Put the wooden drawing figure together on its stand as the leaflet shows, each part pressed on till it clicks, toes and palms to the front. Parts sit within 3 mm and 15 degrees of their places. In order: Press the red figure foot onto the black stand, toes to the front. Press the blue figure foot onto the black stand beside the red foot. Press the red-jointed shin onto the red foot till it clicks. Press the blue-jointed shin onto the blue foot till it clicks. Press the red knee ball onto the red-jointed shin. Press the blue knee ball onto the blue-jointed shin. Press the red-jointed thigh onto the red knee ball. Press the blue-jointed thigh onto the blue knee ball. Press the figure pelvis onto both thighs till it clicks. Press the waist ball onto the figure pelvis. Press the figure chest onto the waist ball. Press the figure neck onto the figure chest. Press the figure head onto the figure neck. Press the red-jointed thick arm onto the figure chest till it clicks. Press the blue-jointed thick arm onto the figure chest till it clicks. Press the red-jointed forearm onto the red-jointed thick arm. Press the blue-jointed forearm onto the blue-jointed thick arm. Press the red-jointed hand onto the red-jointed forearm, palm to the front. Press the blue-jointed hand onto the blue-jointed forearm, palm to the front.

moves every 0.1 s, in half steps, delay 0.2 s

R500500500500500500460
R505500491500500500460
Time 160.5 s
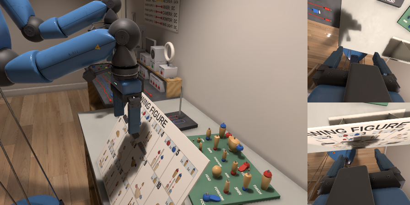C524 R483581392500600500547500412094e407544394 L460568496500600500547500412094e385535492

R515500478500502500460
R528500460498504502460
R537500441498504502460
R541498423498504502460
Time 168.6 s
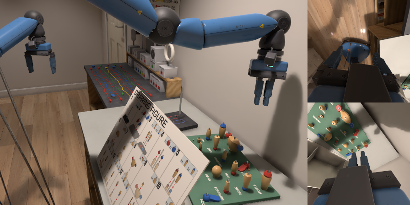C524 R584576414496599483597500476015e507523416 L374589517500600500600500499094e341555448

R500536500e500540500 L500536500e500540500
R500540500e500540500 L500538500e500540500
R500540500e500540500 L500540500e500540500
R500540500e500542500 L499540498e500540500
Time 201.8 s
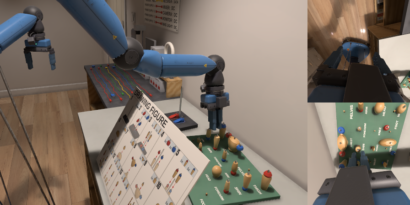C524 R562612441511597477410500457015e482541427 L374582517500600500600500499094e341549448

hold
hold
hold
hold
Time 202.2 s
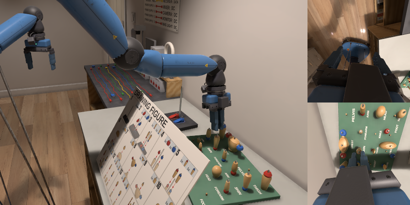C524 R563612439511597476410500456015e482541427 L374582517500600500600500499094e341549448

hold
R497512501501500498500
R497524501
R498526499
R500522500
R500516500
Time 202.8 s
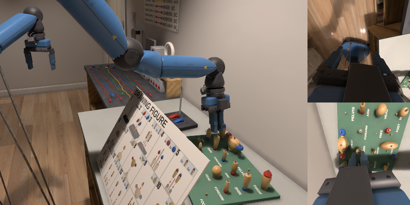C524 R562615440512596477410500456015e482541427 L374582517500600500600500499094e341549448

R500510500
hold
hold
R500498500500498500486
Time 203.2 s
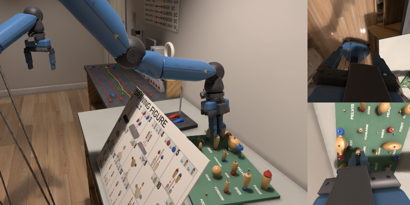C524 R562619440512596477410500456015e483540427 L374582517500600500600500499094e341549448

hold
hold
hold
hold
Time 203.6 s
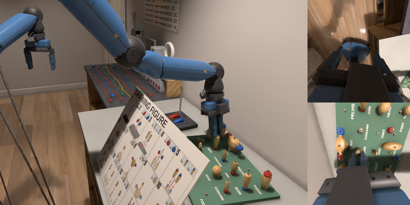C524 R563618440512596477411500455007e483540427 L374582517500600500600500499094e341549448

R498500499
hold
hold
hold
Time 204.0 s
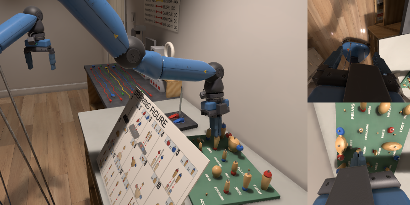C524 R562618440512596477411501455005e483540427 L374582517500600500600500499094e341549448

R500486500
R497468503
R486450514500498500500
R469440529500496500500
R449446547500494500500
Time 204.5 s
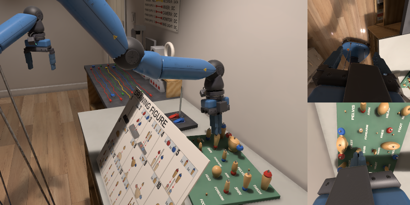C524 R562614440512597477411501455005e480542427 L374582517500600500600500499094e341549448

R435458560500492500500
R428472568499490502500
R427482570499490502500
R426490572500490500500
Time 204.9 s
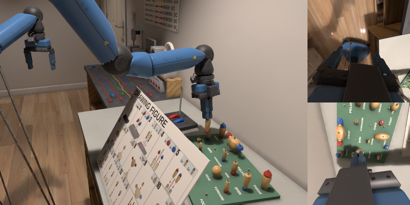C524 R550603451514596478413501450005e469548429 L374582517500600500600500499094e341549448

R426494574500488500500
R429496577499488502500
R436496580499490502500
R447502586502490501500
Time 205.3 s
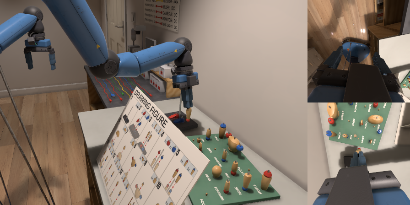C524 R534601468516596478418501443005e460551433 L374582517500600500600500499094e341549448

R460508592502492501500
R488516590500494500500
R514522585500494500500
R526522564
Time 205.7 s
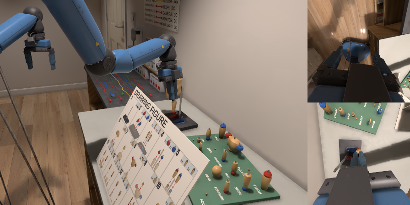C524 R523602487517596479422500437005e460547442 L374582517500600500600500499094e341549448

R531518542
R525512525
R516504515
R508502507
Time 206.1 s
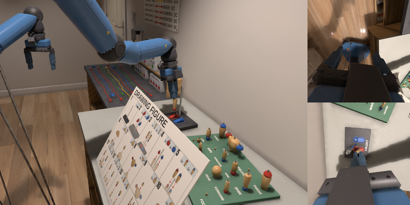C524 R529607500517596479423500436005e468539452 L374582517500600500600500499094e341549448

R505502504
R503500503
hold
hold
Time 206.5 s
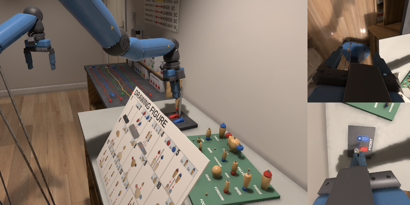C524 R531607502517596480423500436005e469537454 L374582517500600500600500499094e341549448

hold
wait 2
R500500500
R502504501
R503508499
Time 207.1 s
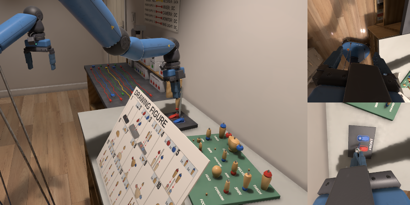C524 R531607502517596480423500436005e469537454 L374582517500600500600500499094e341549448

R501510498
R500510500
R500508500
R500508500
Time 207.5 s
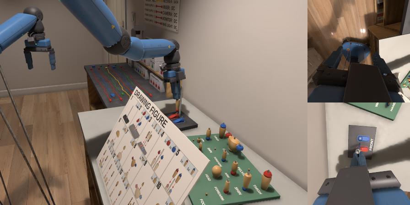C524 R531609502517596480423500436005e470536454 L374582517500600500600500499094e341549448

R500508500
R500508500
R500508500
R500508500
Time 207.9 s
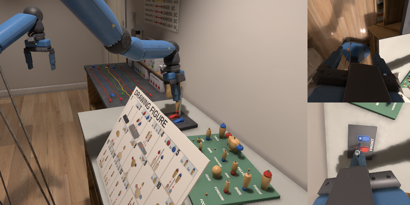C524 R531611502517596480423500436005e470535455 L374582517500600500600500499094e341549448

R500508500
R498512499
R499514497
R499516497
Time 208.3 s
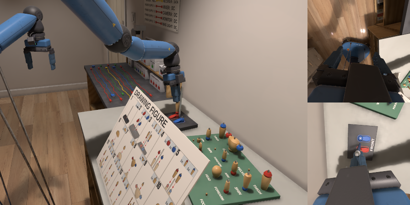C524 R531612502518596480423501436005e471534456 L374582517500600500600500499094e341549448

R499518497
R502502501
R500502500
hold
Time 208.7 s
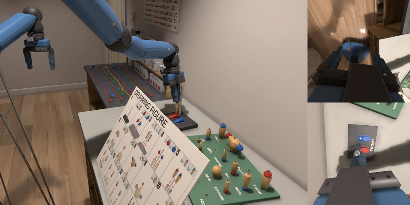C524 R531612502518596480423501436005e471534456 L374582516500600500600500499094e341549448

hold
hold
hold
R498500499
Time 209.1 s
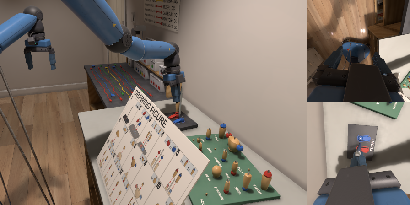C524 R531612502517596480423500436005e471535455 L374582517500600500600500499094e341549448

R498498499499500502510
hold
hold
hold
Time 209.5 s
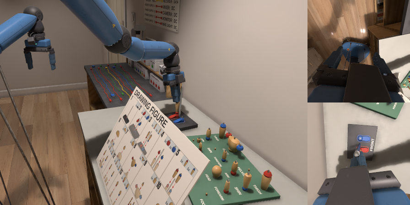C524 R531612502517596479423500436005e471535455 L374582517500600500600500499094e341549448

hold
hold
R502498501
R500484500
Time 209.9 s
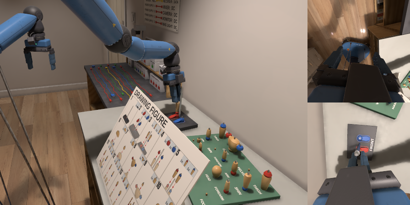C524 R531612502517596479423500436015e471535455 L374582517500600500600500499094e341549448

R500466500
R500444500
R501422496
R503412486502504501500
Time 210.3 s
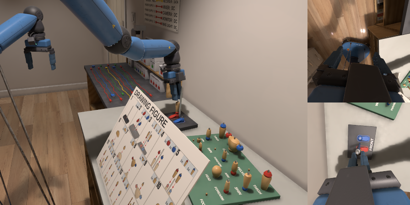C524 R531607502517596479423500436015e469536454 L374582517500600500600500499094e341549448

R507412472504510501500
R517438446505520504500
R525468420506530507500
R530492408507534505500
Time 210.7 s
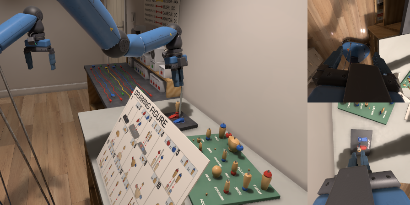C524 R532588498515597481420501440015e469539449 L374582517500600500600500499094e341549448

R530506408507536505500
R530510408509536506500
R531512411509534504500
R531512411508534501500
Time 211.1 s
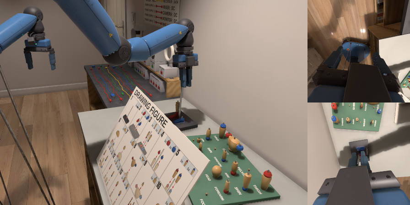C524 R539587478506599484407500463015e472543438 L374582517500600500600500499094e341549448

R529512410508534501500
R531514411510534502500
R531516411510534502500
R531516411509534499500
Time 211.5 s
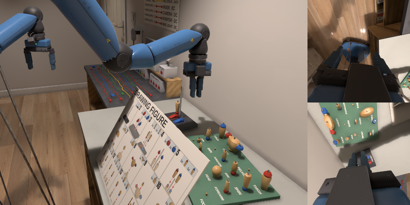C524 R545590458501600490401500488015e474545428 L374582517500600500600500499094e341549448

R531518411509534499500
R531522411510534497500
R532526414510534497500
R533530412508534497500
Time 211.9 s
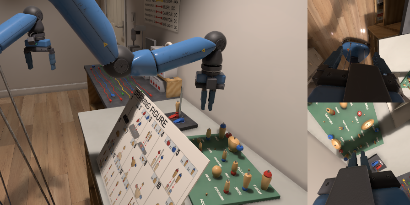C524 R552594438499600498401500515015e476546419 L374582517500600500600500499094e341549448

R533530412508532497500
R533530412509532495500
R533528412509534495500
R533528412509534495500
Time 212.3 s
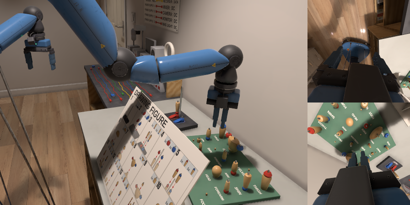C524 R560601419502600505408500540015e479545410 L374582517500600500600500499094e341549448

R533528412507534494500
R530526417507532494500
R527522427507528494500
R522518444504520495500
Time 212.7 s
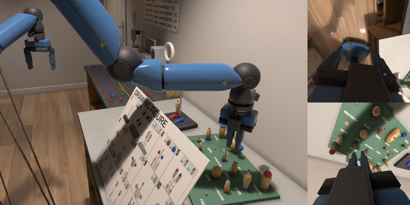C524 R567608399508599510422500562015e484541401 L374582517500600500600500499094e341549448

R515512461501514496500
R510508474501510498500
R507504483501506498500
R504502491501504498500
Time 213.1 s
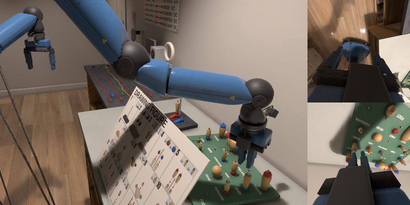C524 R571611388512599512432500573015e488538396 L374582517500600500600500499094e341549448

R502502494
hold
R501500498
hold
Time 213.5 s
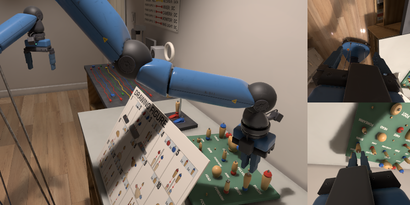C524 R572612386513598512434500575015e488537395 L374582517500600500600500499094e341549448

hold
hold
R498510499498502499500
R498522499
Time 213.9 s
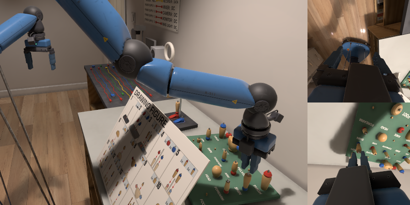C524 R572612386513598512434500575015e488537395 L374582517500600500600500499094e341549448

R500524500
R500520500
R500514500499500502500
R500508500
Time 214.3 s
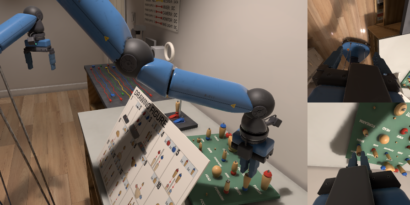C524 R572617386514598511434501575015e489536395 L374582517500600500600500499094e341549448

R500504500
hold
hold
R500498500500500500485
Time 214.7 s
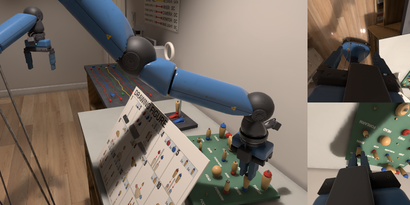C524 R572618386513599511434500575015e490535395 L374582517500600500600500499094e341549448

hold
hold
hold
hold
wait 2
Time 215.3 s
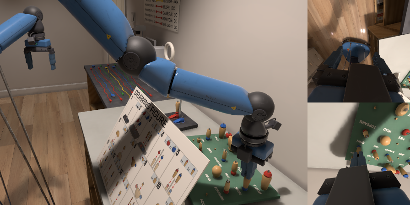C524 R572618386513599511434500575005e490535395 L374582517500600500600500499094e341549448

hold
R500496500 L500494500
R500482500e498484499 L500482500e500482500
R500464500e498466499 L500466500e500466500
R500454500e498460499 L500454500e500458500
R498454499e496464500 L498454499e501460503
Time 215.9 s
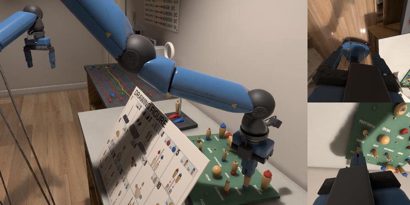C524 R572614386513599511434500575005e490532395 L374578517500600500600500499094e341545449

R498458499e498464499 L498460499e500462500
R500472500e503458499 L500472500e499464497
R500490500e505472498 Le499478497
hold
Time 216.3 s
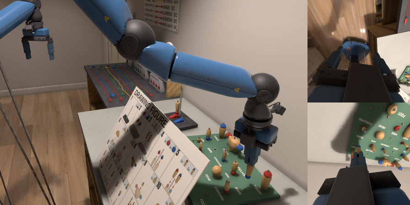C524 R572605386513599511434500575005e490523395 L374569517500600500600500499094e341536449

hold
hold
hold
R489496511500498500500
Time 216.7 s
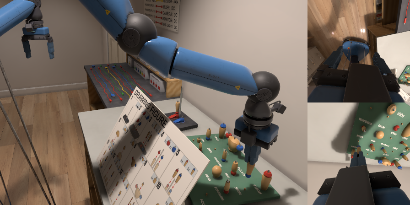C524 R572605386513599511434500575005e490522395 L374569517500600500600500499094e341536448

R476494523500494500500
R460492540500490500500
R448490555502488501500
R437488568502484501500
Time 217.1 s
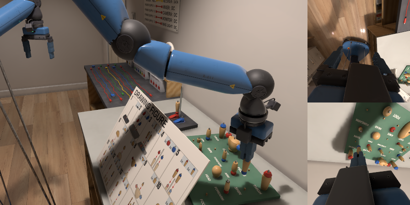C524 R568604391513599511431500572005e483529398 L374569517500600500600500499094e341536448

R431488576500482500500
R434490581500480500500
R438492585502480501500
R447494591502480501500
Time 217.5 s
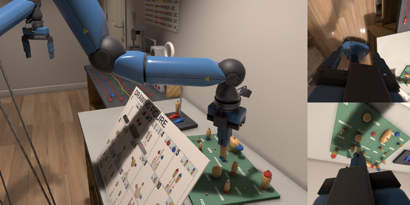C524 R553602407511599513422501563005e467539405 L374569517500600500600500499094e341536448

R456498596500478500500
R469504600500478500500
R481508602502480501500
R487508603502480501500
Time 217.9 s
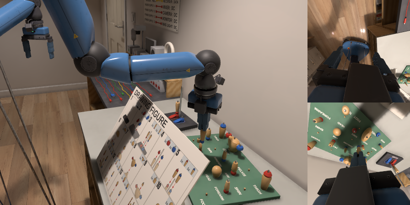C524 R543601428509599514413501549005e459542411 L374569517500600500600500499094e341536448

R489510603502478501500
R489510603502478501500
R489508603502480501500
R489508603501480498500
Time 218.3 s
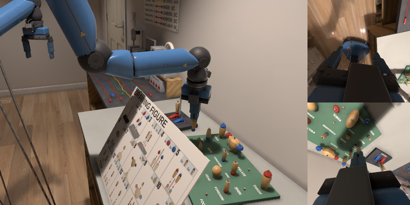C524 R541604451506599516406500535005e461541418 L374569517500600500600500499094e341536448

R487508603500478500500
R489508599502480501500
R491508589502482501500
R494506571501486498500
